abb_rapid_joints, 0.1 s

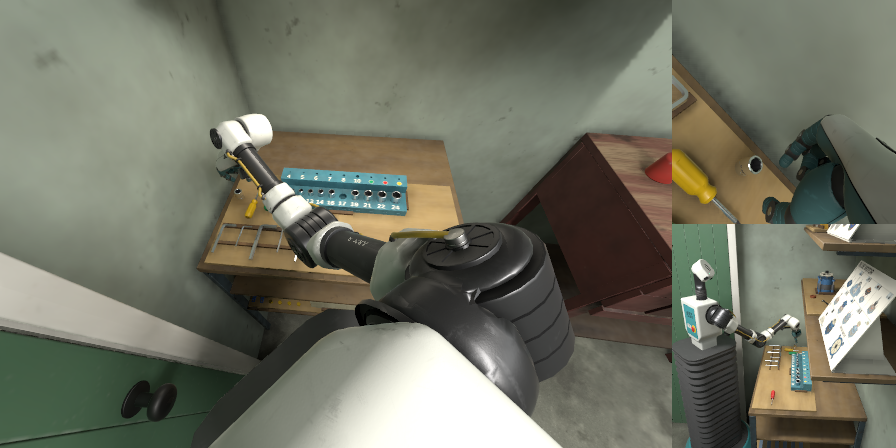R joints 44 2 66 20 -76 -52, 658 -205 103, 18 -17 -97, 68 73 -1, 21, tips 15 22 124, 15 72 125, 6 43 74, -10 40 66, -21 39 59. Torso joints 447. Base. Head -43 55. Camera 46 -52 658, 42 -38 -82, -68 -74 0
MoveAbsJ [43.7,1.9,66.4,20.1,-75.8,-52.0], vmax, fine, tool0;
g_MoveTo 20.7;
Set_thumb [15.1,21.8,124.0];
Set_index [15.1,71.9,125.3];
Set_middle [5.9,43.2,73.5];
Set_ring [-10.1,40.0,65.9];
Set_little [-21.0,39.5,59.3];
Set_torso [447.2];
Set_base [0.0,0.0,0.0];
Set_head [-42.7,55.4];

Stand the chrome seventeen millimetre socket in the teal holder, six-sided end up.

MoveAbsJ [44.0,-1.4,62.0,14.2,-69.4,-47.7], vmax, fine, tool0;
g_MoveTo 20.2;
Set_thumb [15.2,21.2,124.0];
Set_index [15.0,71.4,125.2];
Set_middle [5.8,43.5,73.9];
Set_ring [-10.1,39.8,65.8];
Set_little [-21.5,39.4,58.6];
Set_base [0.1,-0.1,0.0];
Set_head [-42.6,55.2];
